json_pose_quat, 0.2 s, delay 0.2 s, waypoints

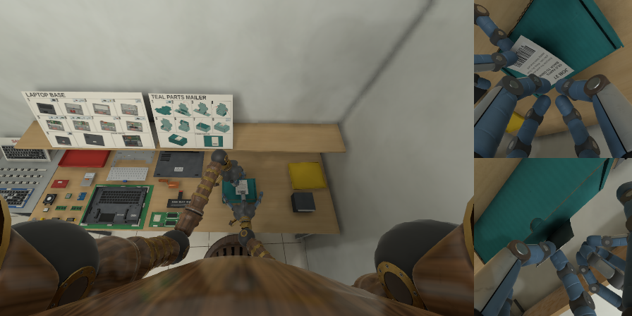R 448 -34 111, 90 4 -44, 44 2 90, 0, tips 0 -8 178, 116 0 177, 0 7 178, -115 0 177. L 534 -2 152, 2 -31 -95, -5 95 -31, 17, tips 0 18 179, 18 0 179, 0 -18 179, -18 0 179. Base. Head 0 60. Camera 100 0 1169, 50 0 -87, 0 -100 0
{"right": {"position": [0.448, -0.034, 0.111], "rotation": [0.365, 0.586, 0.613, 0.384], "gripper": 0.000, "thumb": [0.000, -0.008, 0.178], "index": [0.116, 0.000, 0.177], "middle": [0.000, 0.007, 0.178], "ring": [-0.115, 0.000, 0.177]}, "left": {"position": [0.534, -0.002, 0.152], "rotation": [0.005, -0.024, 0.988, -0.155], "gripper": 0.017, "thumb": [0.000, 0.018, 0.179], "index": [0.018, 0.000, 0.179], "middle": [0.000, -0.018, 0.179], "ring": [-0.018, 0.000, 0.179]}, "base": [0.000, 0.000, 0.000], "head": [0.001, 1.050]}

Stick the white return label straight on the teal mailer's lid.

{"right": {"position": [0.445, -0.034, 0.106], "rotation": [0.364, 0.586, 0.614, 0.383], "thumb": [0.000, -0.001, 0.175], "middle": [0.000, -0.004, 0.171], "ring": [-0.116, 0.000, 0.176]}, "left": {"position": [0.533, -0.006, 0.148], "rotation": [0.008, -0.024, 0.988, -0.155], "thumb": [0.000, 0.019, 0.179], "index": [0.019, 0.000, 0.179], "ring": [-0.019, 0.000, 0.179]}, "head": [-0.001, 1.049]}
